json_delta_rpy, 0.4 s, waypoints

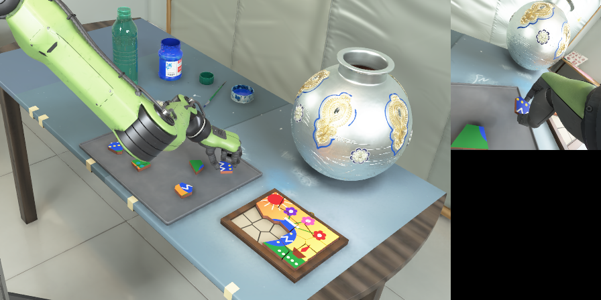R 338 -552 65, 13 -11 -99, 26 -95 14, 17, tips 15 25 124, 15 69 125, 6 45 63, -10 43 56. Base. Camera -816 -667 932, 81 8 -58, 16 -98 8

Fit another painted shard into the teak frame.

{"arm": {"position": {"x": -24.1, "y": -70.4, "z": -4.9}, "rotation": {"roll": -3.8, "pitch": 6.6, "yaw": 27.9}, "grip": 0.02, "thumb": {"thumb_x": 1.0, "thumb_y": 12.7, "thumb_z": -2.9}, "index": {"index_x": 2.0, "index_y": -12.4, "index_z": -2.8}, "middle": {"middle_x": 0.0, "middle_y": 0.1, "middle_z": 0.0}, "ring": {"ring_x": 0.0, "ring_y": -0.4, "ring_z": 0.3}}}
